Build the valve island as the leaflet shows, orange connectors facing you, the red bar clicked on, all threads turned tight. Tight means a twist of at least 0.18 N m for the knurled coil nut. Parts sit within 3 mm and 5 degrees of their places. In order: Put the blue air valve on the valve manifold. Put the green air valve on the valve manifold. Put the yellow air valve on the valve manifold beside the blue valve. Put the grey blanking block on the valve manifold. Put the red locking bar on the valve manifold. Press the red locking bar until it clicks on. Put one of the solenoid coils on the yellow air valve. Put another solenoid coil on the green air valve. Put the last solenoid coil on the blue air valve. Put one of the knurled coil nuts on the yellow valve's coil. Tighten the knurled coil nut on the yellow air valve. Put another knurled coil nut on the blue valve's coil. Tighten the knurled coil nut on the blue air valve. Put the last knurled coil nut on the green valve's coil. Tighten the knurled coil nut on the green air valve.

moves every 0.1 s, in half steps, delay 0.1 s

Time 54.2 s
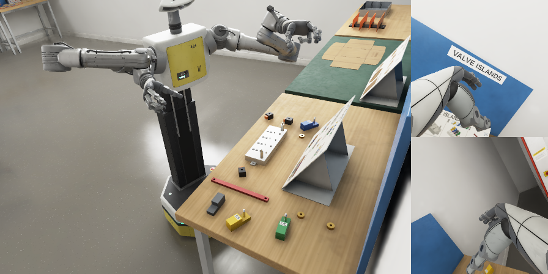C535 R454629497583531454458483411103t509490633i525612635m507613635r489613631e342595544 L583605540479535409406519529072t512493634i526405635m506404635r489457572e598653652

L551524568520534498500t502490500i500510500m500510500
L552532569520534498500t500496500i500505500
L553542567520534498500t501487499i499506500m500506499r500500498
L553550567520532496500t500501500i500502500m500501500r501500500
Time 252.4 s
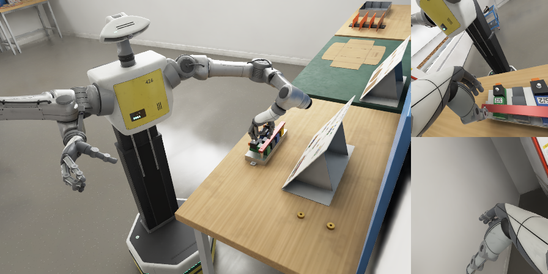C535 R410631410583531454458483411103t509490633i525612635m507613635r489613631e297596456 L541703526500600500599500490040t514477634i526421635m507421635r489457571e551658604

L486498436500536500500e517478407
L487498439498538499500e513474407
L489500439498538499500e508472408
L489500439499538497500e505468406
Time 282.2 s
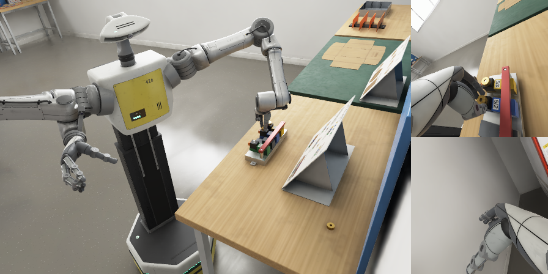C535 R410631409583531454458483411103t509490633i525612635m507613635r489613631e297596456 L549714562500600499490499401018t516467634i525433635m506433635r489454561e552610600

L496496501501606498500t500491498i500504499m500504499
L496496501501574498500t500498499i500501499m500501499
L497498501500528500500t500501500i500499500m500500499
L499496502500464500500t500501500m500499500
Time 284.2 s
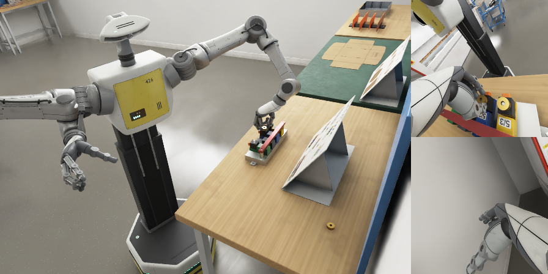C535 R410631410583531454458483411103t509490633i525612635m507613635r489613631e298596456 L550714562500600500600500496017t516465633i526433635m506432634r489456567e546612619

L496498499502614501500t502477492i497512497m500511496r500499497
L496496501503616499500t501479493i498510497m500509497r500499497e520498437
L496496501501616498500t501483494i498509497m499508497r500499497
L496498501501616498500t500486496i499507498m500506498r500499497e510488446
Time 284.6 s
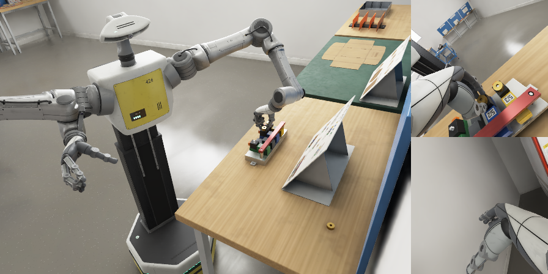C535 R410631410583531454458483411103t509490633i525612635m507613635r489613631e298596456 L550714562500600499566499425018t516466634i526432635m507432635r489455563e551613606

L496498501503616499500t500489497i499505498m500504498
L496498501503616499500t500490497r500499499
L496498501503614499500t500490497
L497498501501614498500t500487496i499506498m500505498
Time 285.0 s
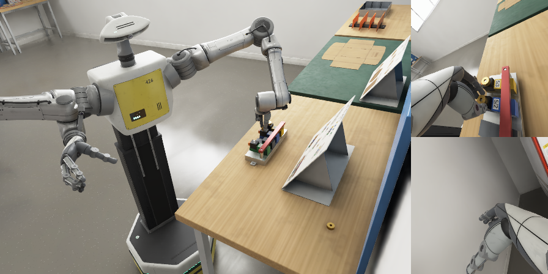C535 R410631409583531454458483411103t509490633i525612635m507613635r489613631e297596456 L549714561500600499490499401019t516466634i526432635m507431634r489454560e552610600

L497498501501606498500t500489497i499505499m500505499e494484513
L496496501501574498500t500497500i500501500m500501500
L497496501501528498500t500501500i500499500m500499500
L499498502500464500500
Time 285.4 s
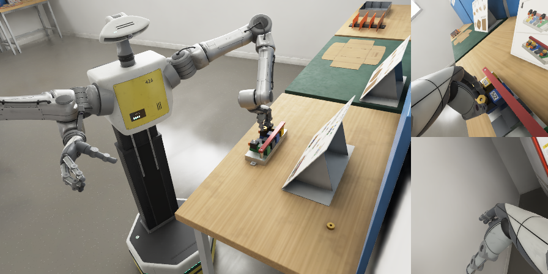C535 R409631410584531454458483411103t509490633i525612635m507613635r489613631e297596456 L549714561500600500434500425020t516467634i526431635m507431635r489454560e551607602

L500498500500414500500t500501499i500500499
L500496500500390500500t500501500i500499500m500499500
L499498502500386500500i500498500m500498500e505512491
L499498504499386502500t500501500
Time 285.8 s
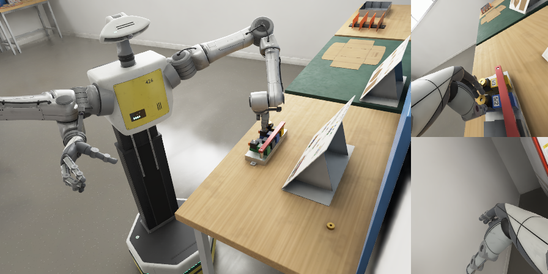C535 R410631409583531454458483411103t509490633i525612635m507613635r489613631e297596456 L549714561501600500487500401023t515469634i526430635m507429635r489454560e552610599

L499498502499386502500t500501500r500501502
L499498502497384501500t500502500i500499500r500501505
L499500502498384499500m500499500r500503507
L499500502498384499500r500502507e486500546
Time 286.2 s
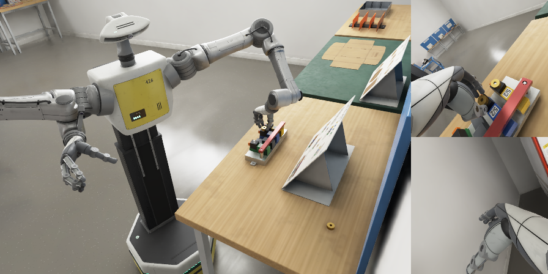C535 R410631410584531454458483411103t509490633i525612635m507613635r489613631e297596456 L549714561501600500563500422026t515470634i526428635m507428635r489455564e552612603

L501500504497384501500t500499501i500500501m500501501r500501506
L501500504497384501500t501497501i500503501m500504501
L499500504498394499500t501496500i500504500
L499498504498426499500t501493499i499504499m500503499
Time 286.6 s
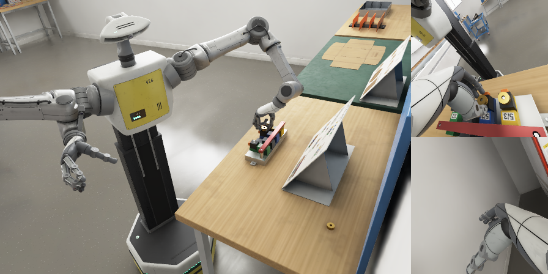C535 R410631410584531454458483411103t509490633i525612635m507613635r489613631e297596456 L550714562500600501600500493023t515469635i526429636m507430636r489457571e548612614

L497496501497472501500t501486496i499507498m500507497r500500497
L498498499497534501500t501484495i499507498m500508496
L498498499498586499500t501485496m500508497r500500497
L498498499500610500500t501487496r500500497e529502429
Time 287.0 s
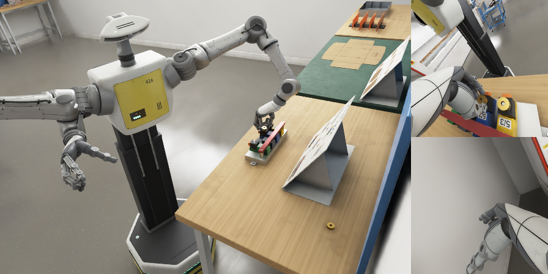C535 R410631410583531454458483411103t509490633i525612635m507613635r489613631e297596456 L550714562500600500600500496018t516466634i526432635m507432635r489457568e546612618

L496496499501614498500t501488497m500506498r500500497
L496496499501616498500t500489497i499505499r500500497
L496498501503616499500t500490497m500505498r500499497
L497498501503616499500t500491498i499504499m500504499r500499497
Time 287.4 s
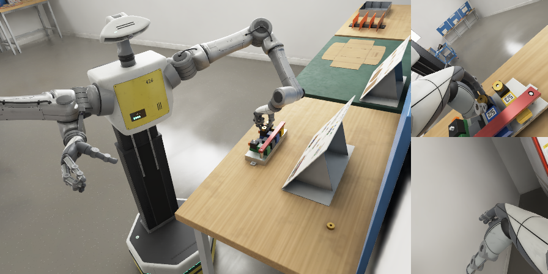C535 R410631410583531454458483411103t509490633i525612635m507613635r489613631e297596456 L550714562500600499558499418018t516466634i526432635m507432635r489456564e552612604

L496498499503614499500t500492498i499503499m500503499r500499497e507488460
L496496499503614499500t500493498i500502499r500499498
L496496501503616499500t500495498m500502499r500499499
L497498501501616498500t500496499i500502500r500499501
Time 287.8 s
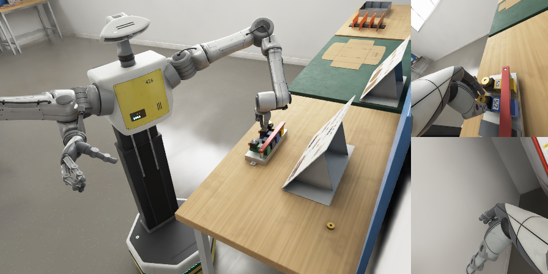C535 R410631410583531454458483411103t509490633i525612635m507613635r489613631e297596456 L549714561500600500490500400019t516466634i526432635m507431635r489455561e552610599

L497498501501606498500t500497499r500500501e494482511
L497496501501574498500t500499500i500501500m500501500
L497496501500538500500t500499500i500499500m500499500r500501499
L498498499500514500500t500501500r500500499
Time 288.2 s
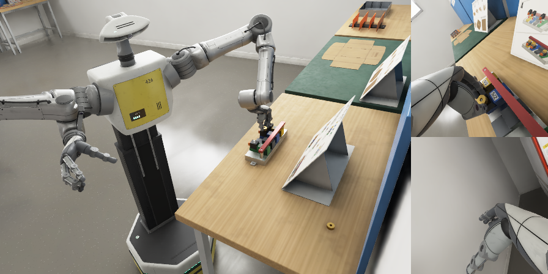C535 R409631410584531454458483411103t509490633i525612635m507613635r489613631e297596456 L549714561500600500433500426020t516467634i526431636m507431636r489455562e551607602

Li500499500m500499500
Lt500501500i500499500m500499500
Lt500503500i500497500m500497500
Lm500497500
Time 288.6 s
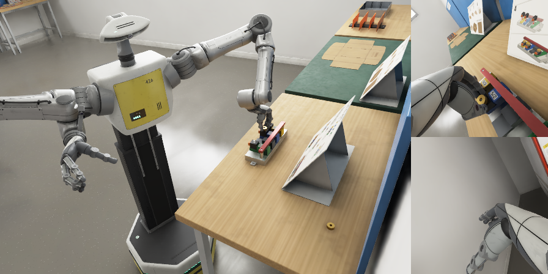C535 R410631410583531454458483411103t509490633i525612635m507613635r489613631e297596456 L549714561500600500431500428023t515468634i526430636m507429636r489455561e551607602

L499498502500490500500i500499500
L499498504500450500500t500501500r500501504
L499498502500410500500i499500500m500501500r500501506
L500498500500390500500t500501500r500502507
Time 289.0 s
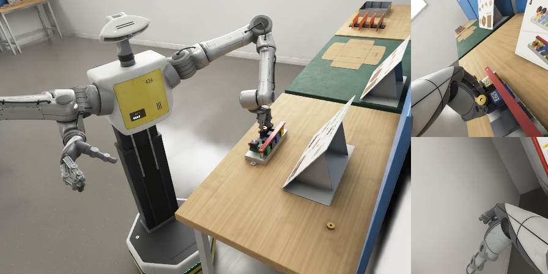C535 R409631410584531454458483411103t509490633i525612635m507613635r489613631e297596456 L549714562500600500449500414028t515471634i526428636m507426636r489455564e551608601

L500498500500386500500r500501506e505514491
L499498504500384500500i500499500
L499498504497386501500
L501500504497386501500r500500501
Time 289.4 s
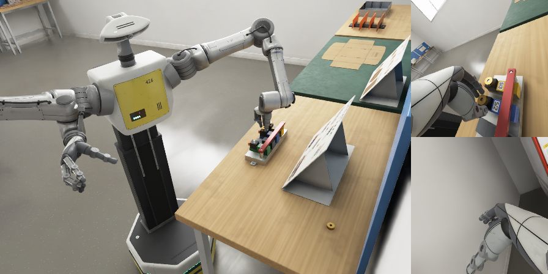C535 R410631409583531454458483411103t509490633i525612635m507613635r489613631e297596456 L549714561501600501527500404028t515472634i525427636m507427636r489457571e552611600

L501500503497384501500e491506537
L501500503499384502500
L501500503498386499500t500498500i500503500m500503500
L499500504498386499500t501496500i500505500m500505500
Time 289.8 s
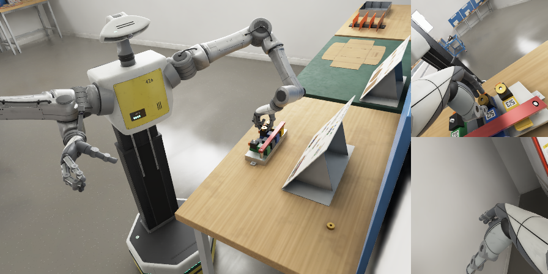C535 R410631410584531454458483411103t509490633i525612635m507613635r489613631e297596456 L550714561500600501589500454028t515472634i525427636m507427636r489457571e551612607

L499498504498392499500t501496500
L499498504497424501500t500495499i500503499m500503499
L499498504496472501500t501487496i499507498m499506497r500500497
L498498499498536499500t502478493i499510497m499510495
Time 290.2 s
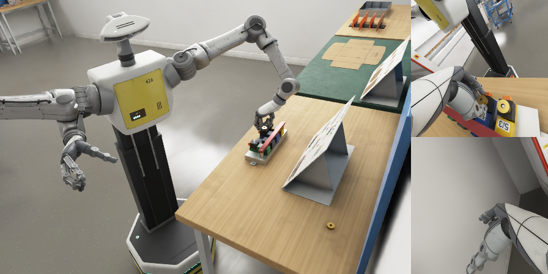C535 R410631410584531454458483411103t509490633i525612635m507613635r489613631e297596456 L549714562500600501599500515021t515468634i526432635m507431635r489457571e546612620

L498498499498586499500t502480494r500500497e525508445
L499498497500610500500t502480494i498510497m500510496r500500497
L496498499500614500500t501481494i498510497r500500497
L496498499503616499500t501483495i498509497m500509497r500500497e521498433
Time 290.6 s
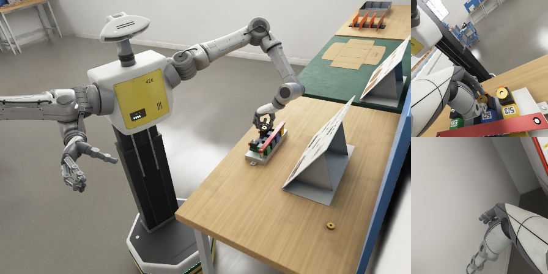C535 R410631409583531454458483411103t509490633i525612635m507613635r489613631e298596456 L550714562500600499586500448018t516466634i526432635m506433635r489457566e550613609

L496496501503616499500t501485495i499508497m500507497r500499497
L498496499503616499500t500487496i499507498m500506498r500499497
L498498499503614499500t500488497i499506498r500499497e507488460
L498498499501616498500t500489497m500505498
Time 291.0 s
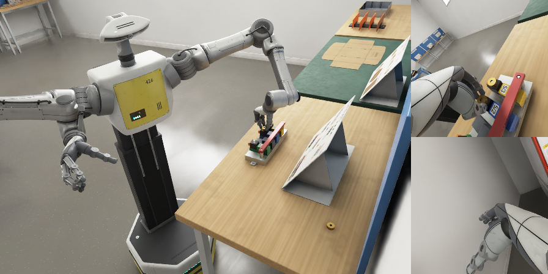C535 R410631410583531454458483411103t509490633i525612635m507613635r489613631e297596456 L550714562500600499530499405018t516467634i526432635m506432635r489456563e552612602

L496498501501616498500t500490497r500499498
L496498501501616498500t500490497i499505499
L497498501503606499500t500493498i499504499m500503499e494486511
L497498501503572499500t500498500i500501500m500501500r500500501
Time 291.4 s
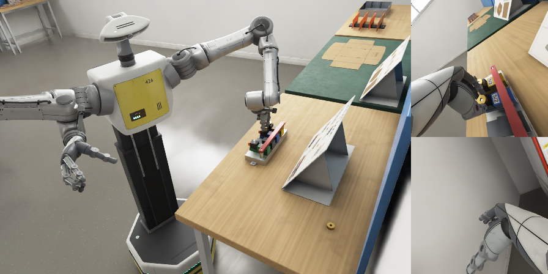C535 R410631410584531454458483411103t509490633i525612635m507613635r489613631e297596456 L549714561500600499451499413019t516467634i526431635m507432635r489455561e552609600

L497496501501528498500t500501500i500500499m500499500r500501501
L497496501500464500500i500499500
L500496500500414500500m500499500
L500498500500390500500t500501500i500499500m500499500e508512475
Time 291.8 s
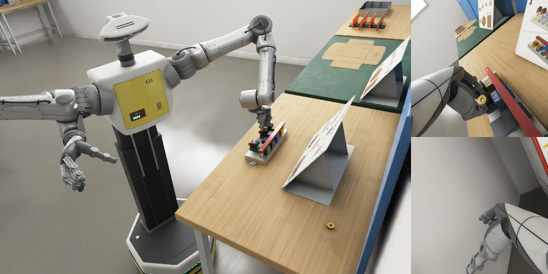C535 R410631410583531454458483411103t509490633i525612635m507613635r489613631e297596456 L549714562500600500449500414022t515468634i526430635m507431635r489455562e551608601

L500500500500386500500t500502500i500498500m500497500
L499498502500384500500
L499498504498384499500r500500501
L499498504497384501500t500501500m500499500r500501505
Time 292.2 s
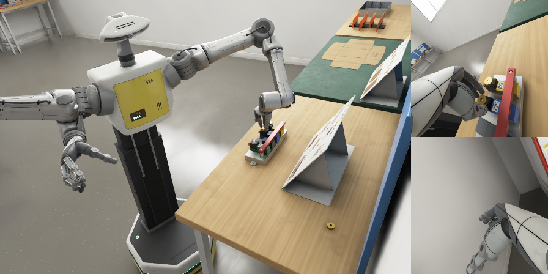C535 R410631409583531454458483411103t509490633i525612635m507613635r489613631e297596456 L549714561501600501527501404026t515470634i526428635m507428635r489456562e552611599

L501500504497384501500t500501500i500499500r500501506e491506539
L501500503497386501500r500501506
L499500502498386499500r500500505
L499500504498384499500
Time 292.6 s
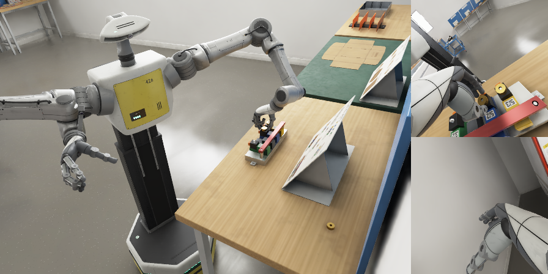C535 R410631410584531454458483411103t509490633i525612635m507613635r489613631e297596456 L549714561500600501593500463028t515471634i526427635m507427635r489457569e550613611

L499500504498392499500
L501498504497426501500t500496499i500502499m500502499
L499498502497460501500t500500501i500501500m500501500r500500501
Lt500496500i500502500m500502500r499500500
